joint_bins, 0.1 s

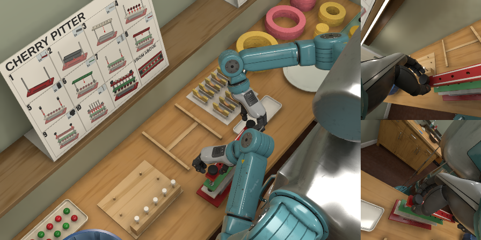R joints 50 32 -68 84 89 -104 -119, 337 -189 184, 0 0 -100, -98 20 0, 36, tips 15 21 124, 24 72 125, 6 72 125. L joints 15 1 -61 107 -26 -110 80, 326 16 183, 0 -1 -100, -88 -48 0, 36, tips 15 -21 124, 24 -72 126, 7 -73 125. Torso joints 548. Base. Camera -44 588 1383, 38 -44 -82, -76 -65 0

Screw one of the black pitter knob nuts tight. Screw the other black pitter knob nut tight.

128 128 128 128 128 128 128 98 128 128 128 128 128 128 128 128 128 128 128 128 128 128 128 128 96 128 128 128 128 128 128 128 128 128 128 128 128 128
